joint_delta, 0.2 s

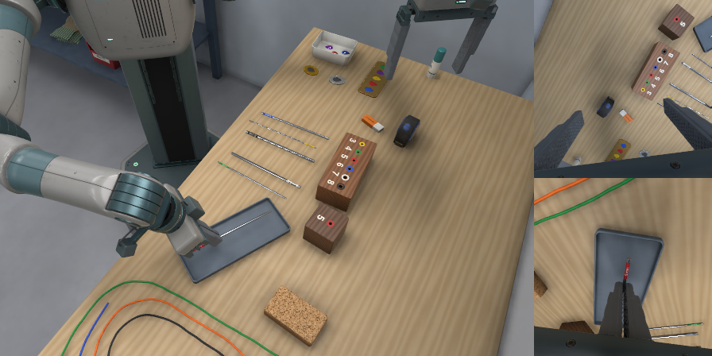R joints 81 3 -76 67 -85 84 -52, 646 145 50, -16 37 -91, -91 -41 0, 4. L joints -9 119 18 92 119 -96 10, 473 583 304, 0 0 -100, 0 -100 0, 128. Torso joints 643. Camera 1047 192 816, -57 9 -82, 14 99 1

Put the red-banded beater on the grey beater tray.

R498501500501500497504496
